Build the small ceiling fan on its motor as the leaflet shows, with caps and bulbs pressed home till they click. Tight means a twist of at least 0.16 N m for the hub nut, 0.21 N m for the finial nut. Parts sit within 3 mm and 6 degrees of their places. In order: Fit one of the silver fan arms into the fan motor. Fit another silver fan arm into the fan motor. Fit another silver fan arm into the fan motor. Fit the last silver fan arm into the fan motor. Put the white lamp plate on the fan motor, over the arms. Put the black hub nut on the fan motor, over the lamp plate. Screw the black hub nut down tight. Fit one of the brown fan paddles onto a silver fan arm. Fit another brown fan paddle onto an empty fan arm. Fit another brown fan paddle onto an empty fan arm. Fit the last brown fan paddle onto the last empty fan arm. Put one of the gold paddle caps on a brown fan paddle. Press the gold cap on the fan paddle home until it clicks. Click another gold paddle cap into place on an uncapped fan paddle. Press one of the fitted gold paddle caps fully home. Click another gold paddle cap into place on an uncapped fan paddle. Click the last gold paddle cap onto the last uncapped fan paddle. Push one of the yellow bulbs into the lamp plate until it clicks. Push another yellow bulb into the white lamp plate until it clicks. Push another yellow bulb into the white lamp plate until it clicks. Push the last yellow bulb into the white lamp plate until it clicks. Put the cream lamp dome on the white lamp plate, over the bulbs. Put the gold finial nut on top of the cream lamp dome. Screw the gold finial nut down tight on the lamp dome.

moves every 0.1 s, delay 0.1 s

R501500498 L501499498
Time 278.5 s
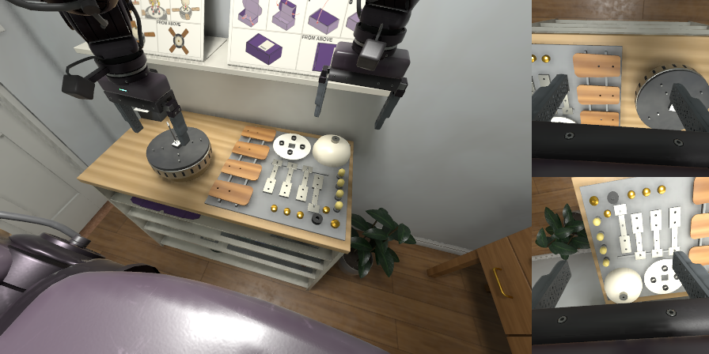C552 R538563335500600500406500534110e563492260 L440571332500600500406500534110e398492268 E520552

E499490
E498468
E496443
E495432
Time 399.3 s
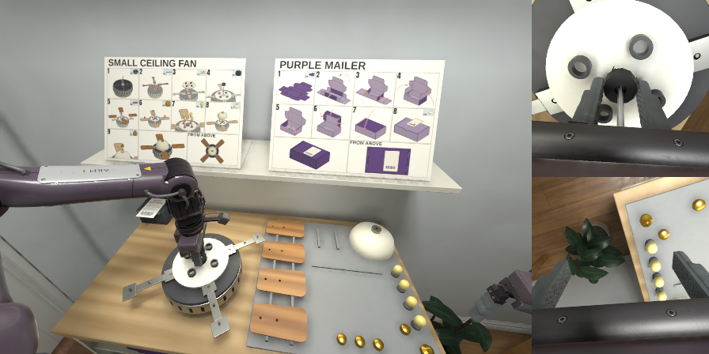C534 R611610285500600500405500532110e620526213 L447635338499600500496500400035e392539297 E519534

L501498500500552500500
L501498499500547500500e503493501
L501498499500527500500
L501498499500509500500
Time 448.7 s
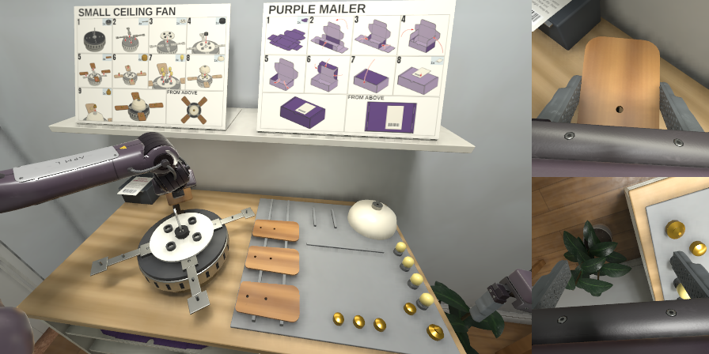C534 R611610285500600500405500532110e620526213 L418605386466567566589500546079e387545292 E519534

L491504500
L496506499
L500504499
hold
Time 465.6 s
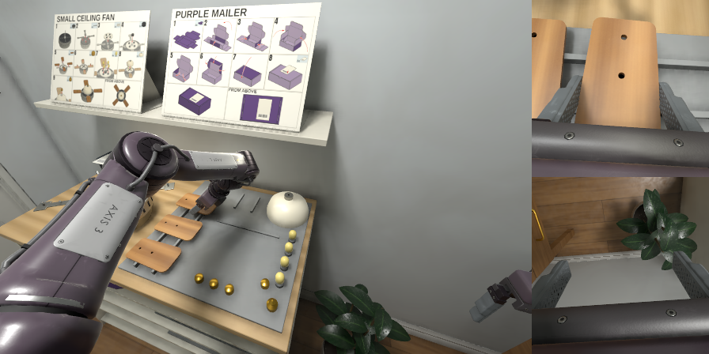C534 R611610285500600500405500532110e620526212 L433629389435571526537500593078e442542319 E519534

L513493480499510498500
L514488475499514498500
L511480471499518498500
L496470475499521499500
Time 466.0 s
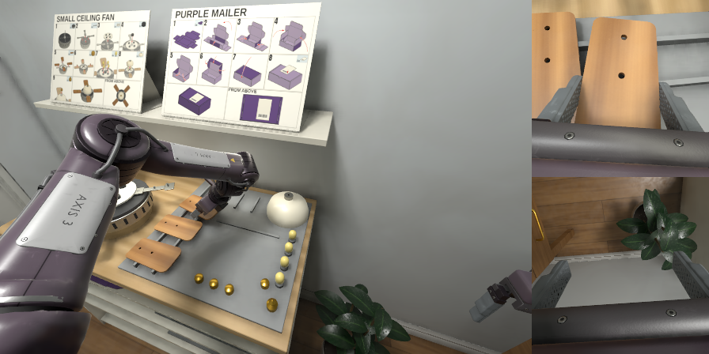C534 R611610285500600500405500532110e620526212 L439625381442573535552500586078e433533316 E519534

L479463482499523500500e435483470
L466459491500522500500e427494461
L459459498501519501500
L460462501502515502500e440519457
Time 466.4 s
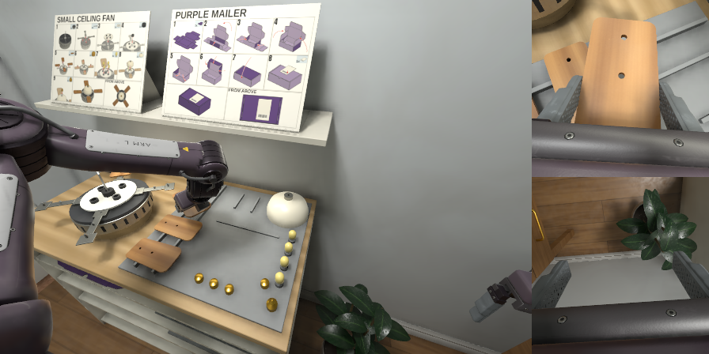C534 R611610285500600500405500532110e620526213 L434612373455574550575500567078e405525302 E519534

L466468502502512502500e451534464
L475477502502508502500e469531476
L484486502502504501500
L492493500
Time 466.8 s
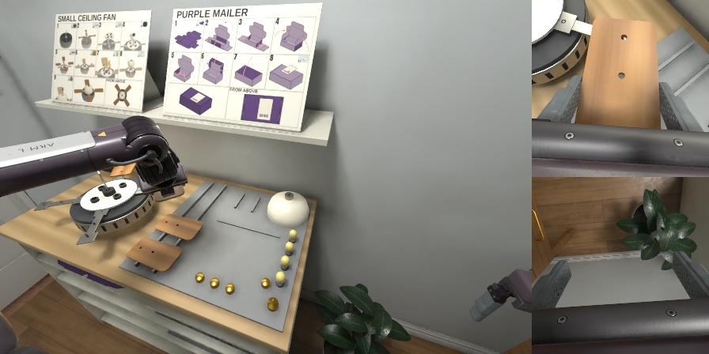C534 R612610285500600500405500532110e620526213 L418595374467572562588499548078e384537286 E519534

L498497499
hold
hold
hold
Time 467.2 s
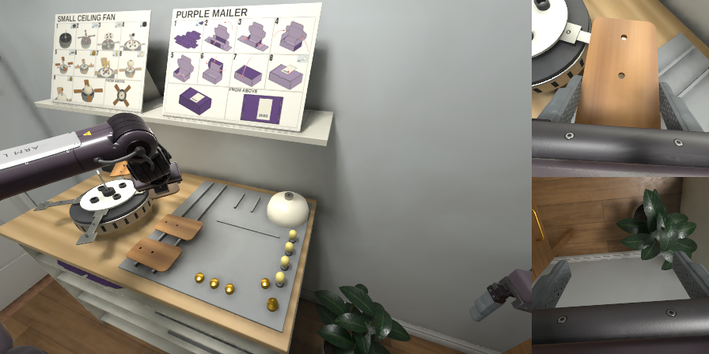C534 R611610285500600500405500532110e620526213 L416594375467571563588499547078e382539284 E519534

hold
hold
L501499499
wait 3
R500498499 L500498498
R500493499e500493502 L500493498e501493501
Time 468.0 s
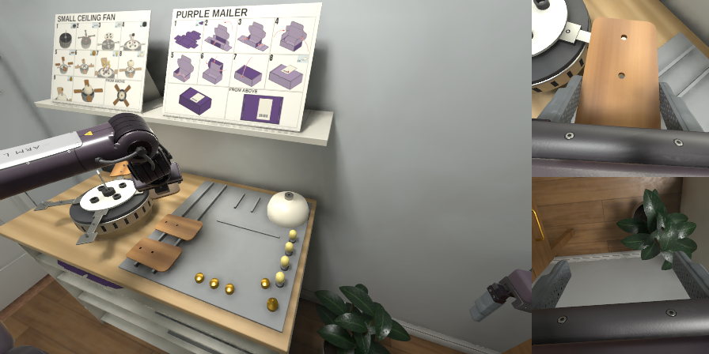C534 R611610285500600500405500532110e620526213 L416594375467571562588499547078e382539284 E519534

R500487499e500486503 L500486499e501486502
R500481498e500480503 L500481499e501480502
R500477498e499477502 L499476498e501477501
R500472499e498476502 L500471498e502475501
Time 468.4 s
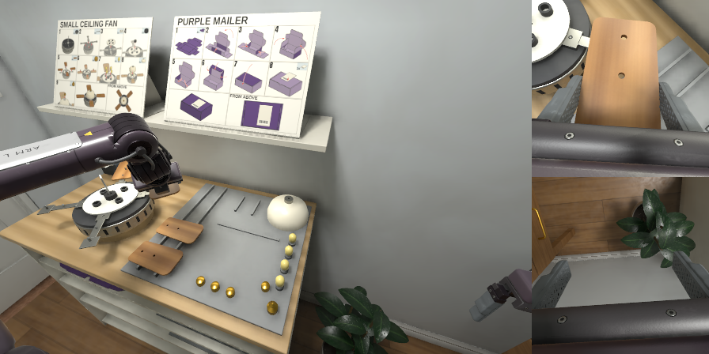C534 R611610285500600500405500532110e620526213 L416594374467571562588499547078e382539284 E519534

R499475499e499478502 L500475499e502477502
R500479499e500479503 L500479499e502478502
R500481499e500479503 L500480499e501478502
R500479499e499478503 L500478499e501477502
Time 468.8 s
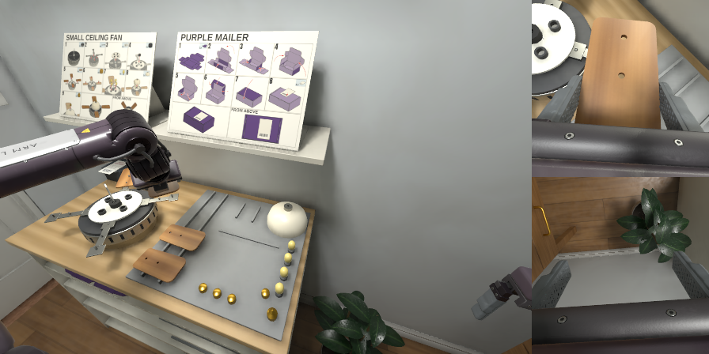C534 R611608285500600500405500532110e620525213 L416592374467571562588499547078e382539284 E519534

R500479498e499478502 L500478499e502478502
R500479498e499479502 L500479499e502479502
R500481499e500480503 L499480498e501480502
R500481499e500479503 L499480498e501478501
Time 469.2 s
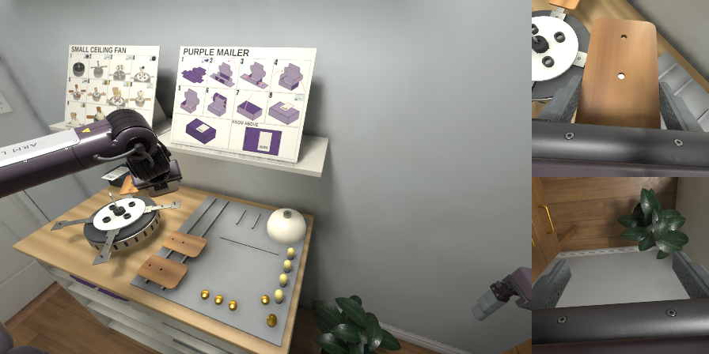C534 R611608285500600500405500532110e620525212 L416592374467571562588499547078e382538284 E519534

R500479499e500478503 L500479499e502477502
R500479499e499478503 L500478499e502477502
R500482499e500480503 L500482498e502479502
R499488498e500483503 L500488498e501482502
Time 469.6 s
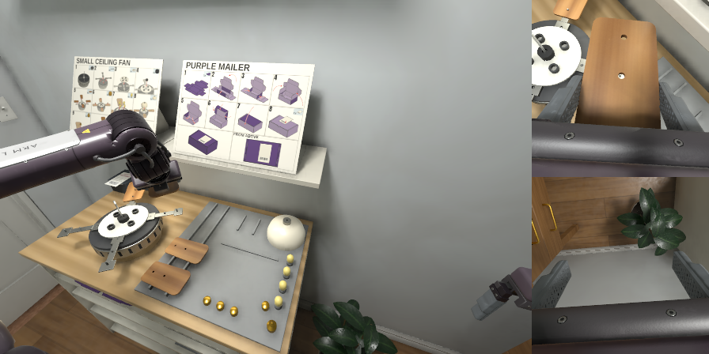C534 R612609285500600500405500532110e620525213 L416592374467571562588499547078e382539284 E519534

R499494498 L500494499
hold
hold
hold
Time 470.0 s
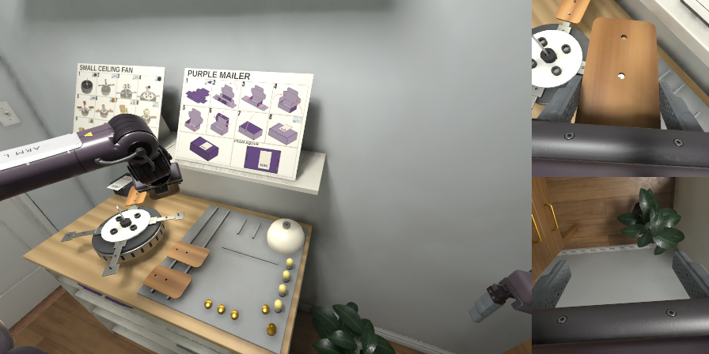C534 R611610285500600500405500532110e620526213 L416594374467571562588499547078e382539284 E519534

R500499499
hold
B499505500
B497513500
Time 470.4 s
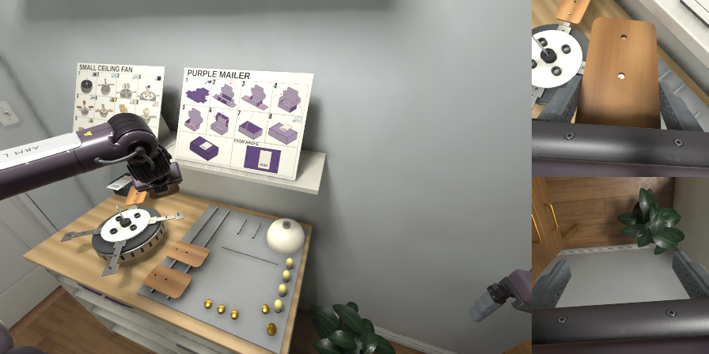C534 R611610285500600500405500532110e620526213 L416594374467571562588499547078e382539284 E519534

B494523499
B492533499
B490541499
B488548499
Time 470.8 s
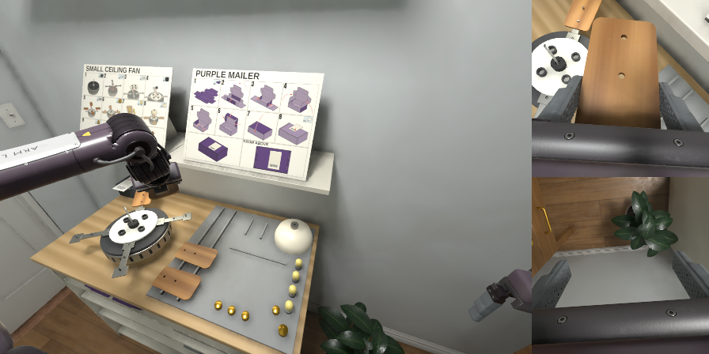C534 R610610285500600500405500532110e621526213 L415593374467571563588500547078e383539284 E519534

B486553499
B485557499
B485559499
B485559499
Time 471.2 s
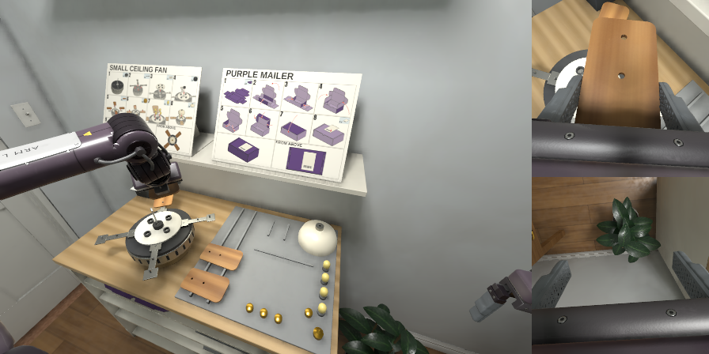C534 R611610285500600500405500532110e623526212 L416594374467571563588499547078e385539283 E519534

B486558499
B487556499
B488551499
B488545499
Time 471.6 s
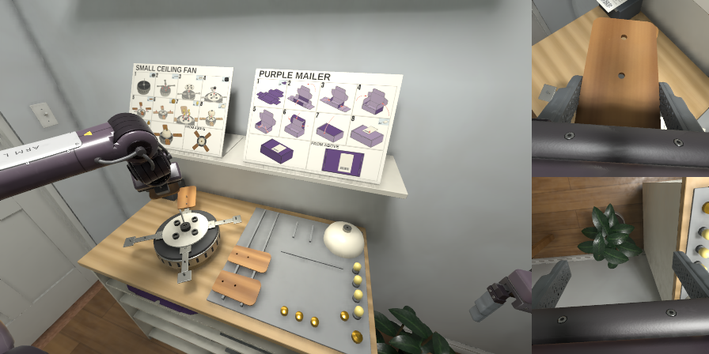C534 R612610285500600500405500532110e624526213 L416594374468571562588499547078e386539284 E519534

B490537499
B493528499
B496519499
L504498499500500501500 B498510500
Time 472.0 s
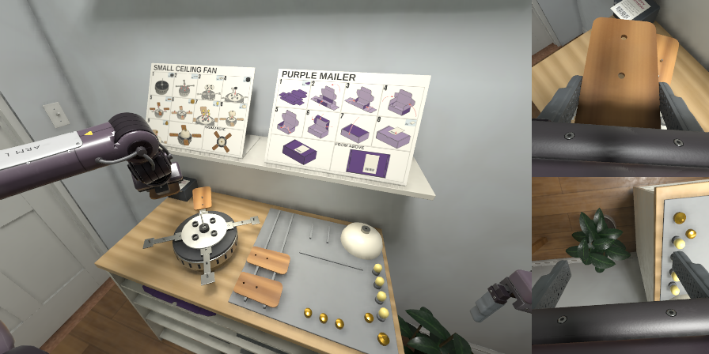C534 R612610285500600500405500532110e623526213 L417594374468571563588499547078e385539284 E519534

hold
hold
hold
hold
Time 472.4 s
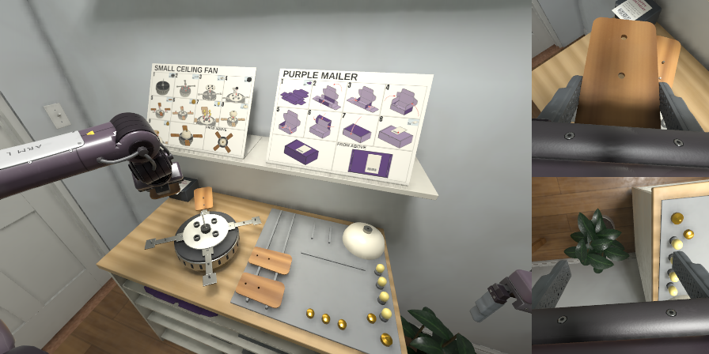C534 R612610285500600500405500532110e620526213 L416594374467571562588500547078e382538284 E519534

hold
hold
hold
hold
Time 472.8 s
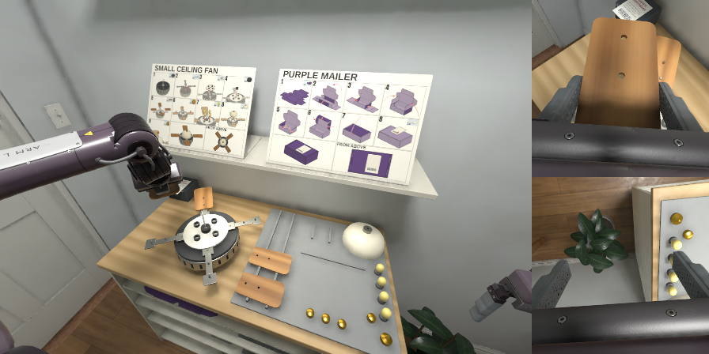C534 R611610285500600500405500532110e620526213 L416594374467571562588500547078e383539284 E519534

hold
hold
E496510
E487534
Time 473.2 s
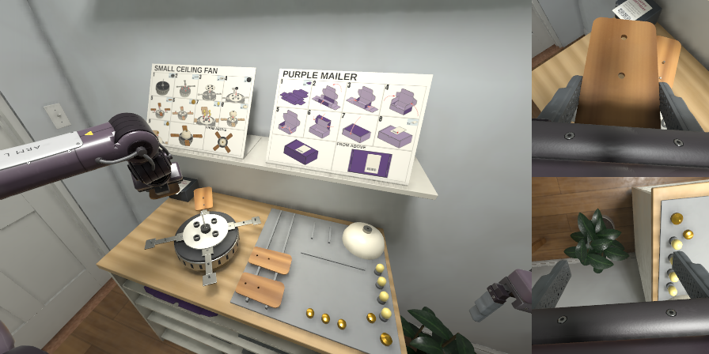C534 R611610285500600500405500532110e620526213 L416594374467571562588500547078e382538284 E519534

E477562
E471580
E472577
E481553
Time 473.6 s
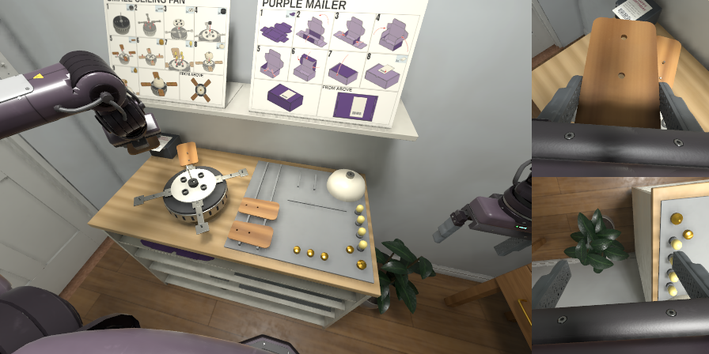C549 R605604299500600500403500522110e620519228 L402587369461571559583500555078e377532276 E513549

hold
hold
hold
hold
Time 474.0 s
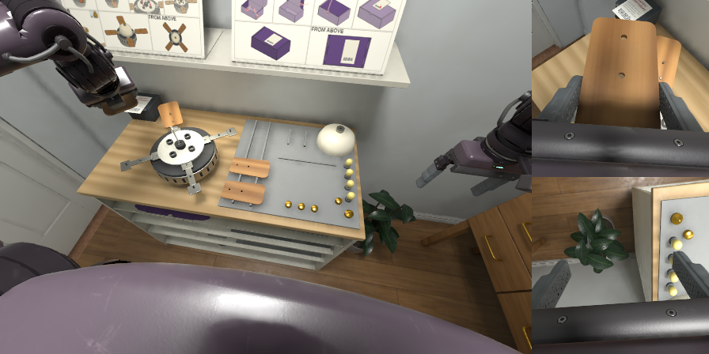C557 R601601307500600500402500518110e620516236 L395584367458571557581500559078e375529273 E510557

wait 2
L499502505499503500500
L499507513498508499500e498511501
L498514526497515498500e496519500
L495521537496521498500e498517503
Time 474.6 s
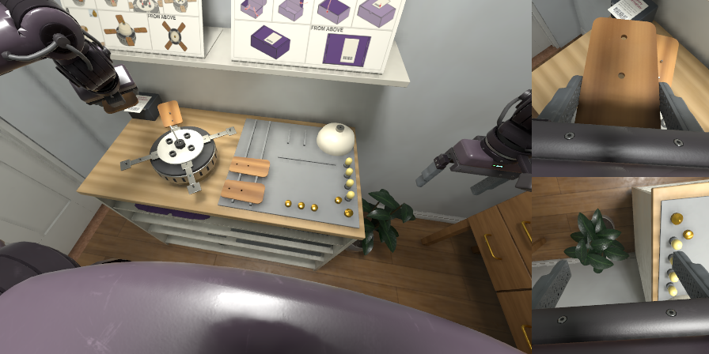C557 R601601307500600500402500518110e620516237 L395586370462572558584500555078e374531273 E510557

L494524544496526498500e501512507
L492526543496528498500e505507514
L486528531495530498500
L480531516495532499500
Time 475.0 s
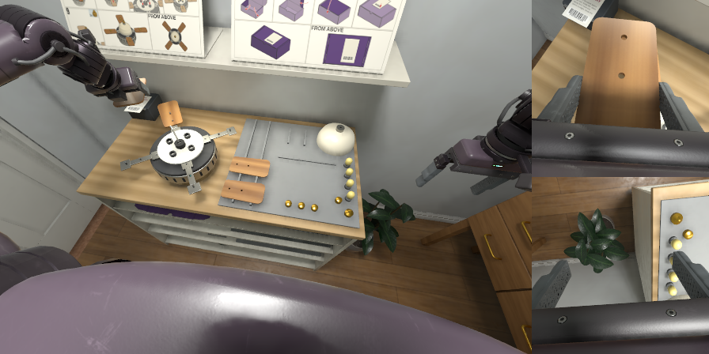C557 R601600307500600500402500518110e620516236 L392597388486578561598501521078e375537276 E510557

L473535501496534500500
L469537490498534500500
L469535478500534500500e501513504
L472534468503535499500e500515502
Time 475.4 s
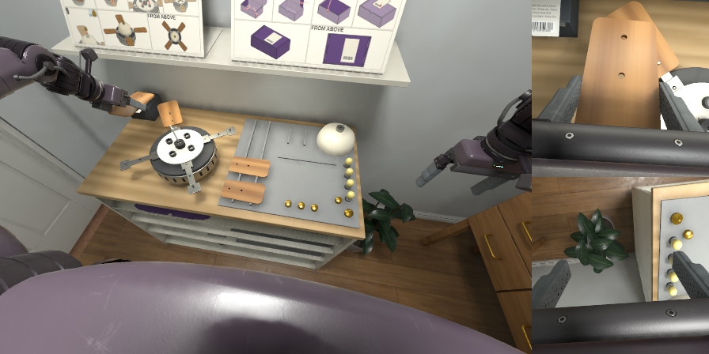C557 R601600306500600500402500518110e620516236 L381613391517582555596500471078e376540278 E510557

L476532460505535497500e501514503
L480528456506533495500e504515507
L484525455506530494500
L488521458505526494500
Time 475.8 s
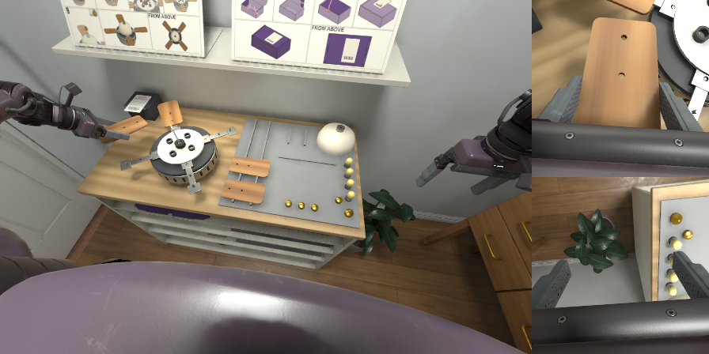C557 R601600307500600500402500518110e621516236 L369627375546577544569500427078e376546278 E510557

L493514468503519495500
L497507480501512496500
L500502490
L501499496500501500500
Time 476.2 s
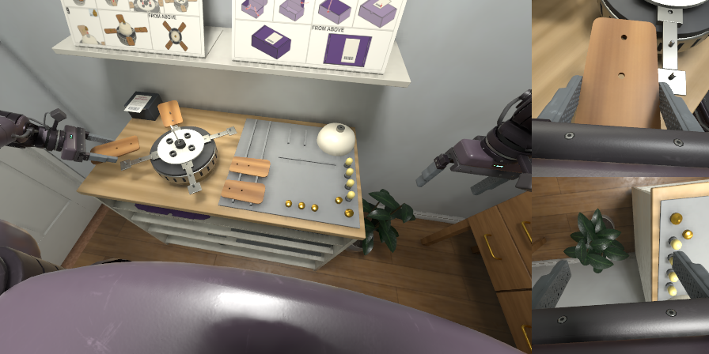C557 R601600307500600500402500518110e621516236 L365635361563571531544500410078e379552282 E510557

hold
hold
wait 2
L502498499
hold
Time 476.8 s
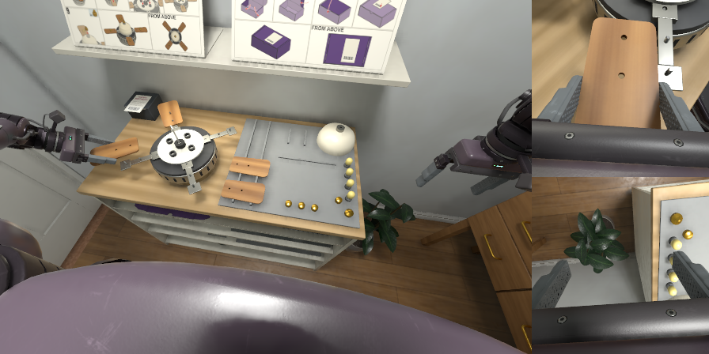C557 R601600307500600500402500518110e621516236 L365635360564571530543500410078e379553283 E510557

L502498498
hold
hold
hold
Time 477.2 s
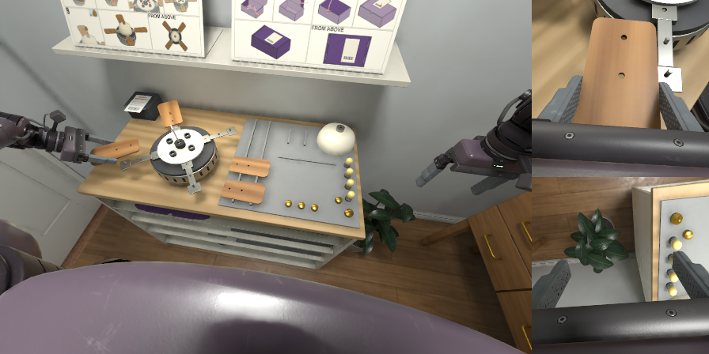C557 R601600307500600500402500518110e621516236 L365635360564571530543500410078e379552282 E510557

L505497493501500500500
L510497487
L515496481
L518495478
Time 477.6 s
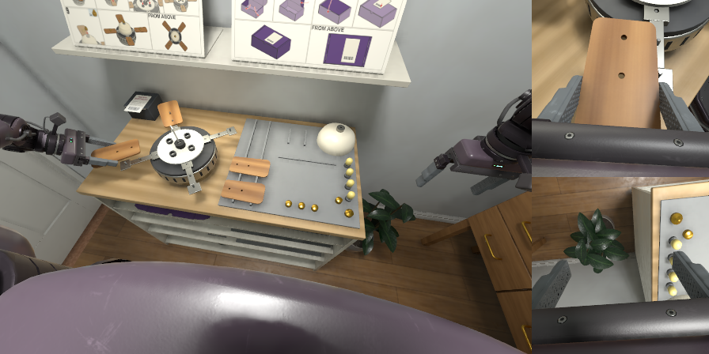C557 R601600307500600500402500518110e621516236 L368634357564571531543500410078e376550278 E510557

L517496480
L513497485
L507500491
L504503496
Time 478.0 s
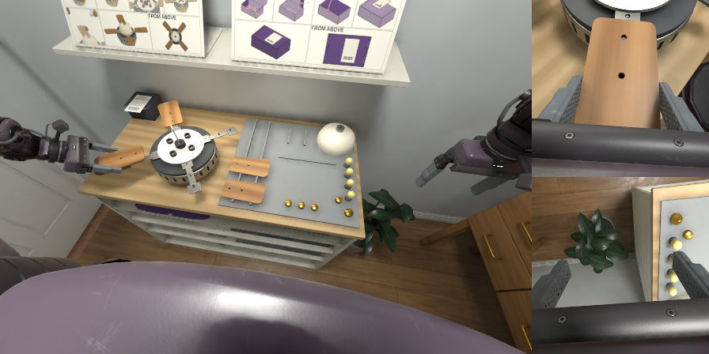C557 R601600307500600500402500518110e620516237 L374634350564571531543501410078e371547268 E510557

L502503498
L501500498
hold
hold
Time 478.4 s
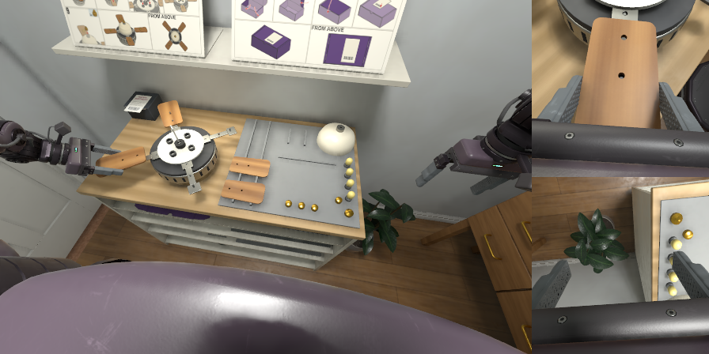C557 R601600307500600500402500518110e621516237 L375635349564571531543500410078e371547267 E510557

hold
hold
L500499499500501500500
L500500499
L501501499
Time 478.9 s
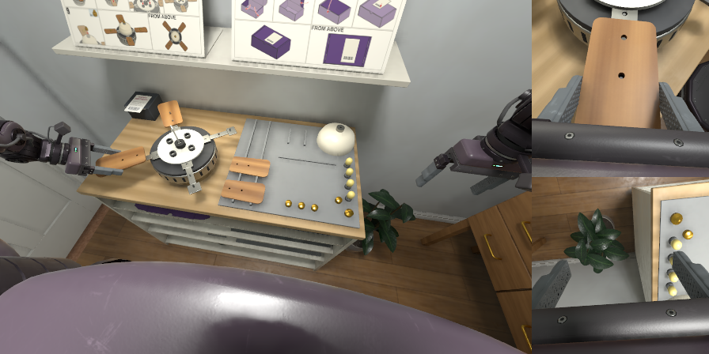C557 R601600307500600500402500518110e620516237 L374635350564571530542500409078e371547268 E510557

L501501499
L501501498
L501502498
L501502499
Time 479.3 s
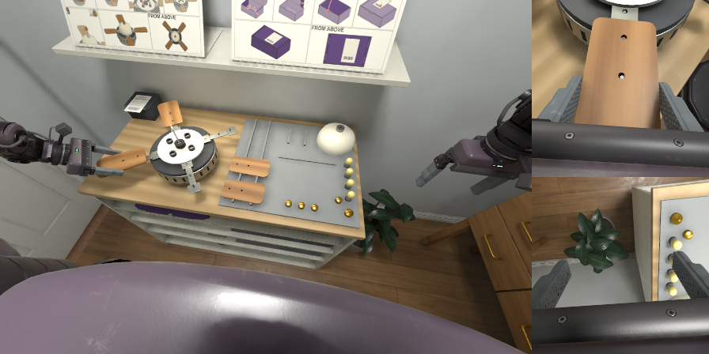C557 R601600307500600500402500518110e621516237 L374636350564571530542500409078e371547268 E510557

L501502499
L501502499
L501502498
hold
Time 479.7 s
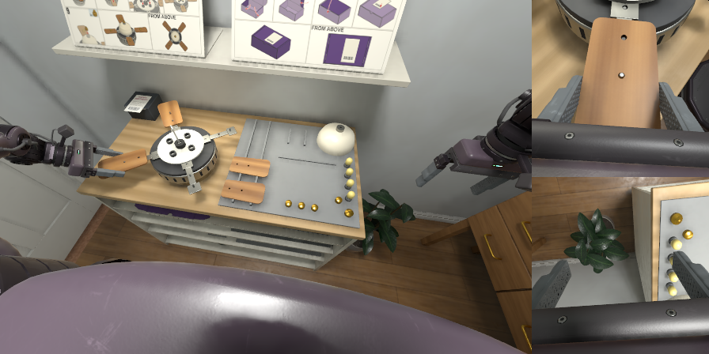C557 R601600307500600500402500518110e621516237 L374638350564571530542500409078e372548269 E510557

hold
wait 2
L501499499
L501500499
L501501499
